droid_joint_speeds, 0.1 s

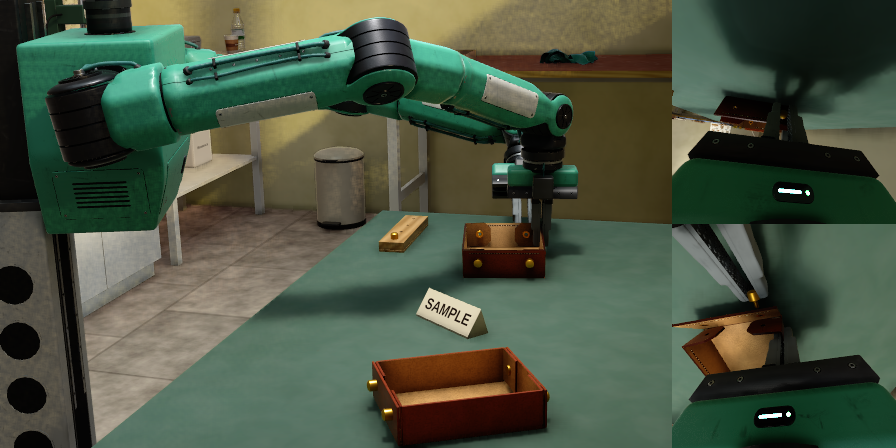R joints 101 1 -127 52 -57 71 140, 743 -22 25, -2 0 -100, 99 -15 -1, 2. L joints 82 25 -94 59 -46 63 101, 730 52 26, -11 -73 -68, 99 -15 0, 11. Torso joints 570. Base. Camera 419 -1655 503, -1 97 -26, 100 0 -4

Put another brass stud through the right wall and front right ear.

[0.00, 0.00, 0.00, 0.00, 0.00, 0.00, 0.00, 1.00, -0.01, -0.06, 0.00, -0.06, 0.00, -0.01, 0.00, 1.00, 0.000, 0.000, 0.000, 0.00]
